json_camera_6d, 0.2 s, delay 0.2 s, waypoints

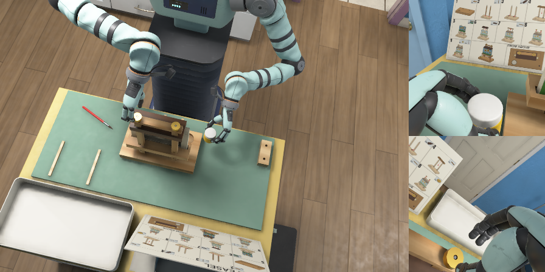R -201 -71 1062, -9 40 91, -45 80 -39, 35, tips 12 16 104, 20 63 106, 5 63 105. L 25 -6 1321, -69 54 48, -43 -84 32, 37, tips 13 -14 104, 20 -63 106, 6 -64 106. Base. Camera 1312, 9 -40 -91
{"right": {"position": [-0.201, -0.071, 1.062], "rotation": [0.888, 0.447, -0.108, -0.451, 0.800, -0.395], "gripper": 0.035, "thumb": [0.012, 0.016, 0.104], "index": [0.020, 0.063, 0.106], "middle": [0.005, 0.063, 0.105]}, "left": {"position": [0.025, -0.006, 1.321], "rotation": [-0.578, -0.014, -0.816, -0.435, -0.841, 0.322], "gripper": 0.037, "thumb": [0.013, -0.014, 0.104], "index": [0.020, -0.063, 0.106], "middle": [0.006, -0.064, 0.106]}, "base": [0.000, 0.000, 0.000]}

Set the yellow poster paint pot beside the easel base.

{"right": {"position": [-0.201, -0.072, 1.062], "rotation": [0.888, 0.446, -0.111, -0.450, 0.797, -0.403], "gripper": 0.035, "thumb": [0.012, 0.015, 0.104], "index": [0.021, 0.064, 0.106], "middle": [0.005, 0.063, 0.105]}, "left": {"position": [-0.037, -0.013, 1.326], "rotation": [-0.561, -0.004, -0.828, -0.461, -0.829, 0.316], "gripper": 0.023, "thumb": [0.014, -0.031, 0.102], "index": [0.019, -0.055, 0.104], "middle": [0.006, -0.055, 0.103]}, "base": [0.000, 0.000, -0.001]}
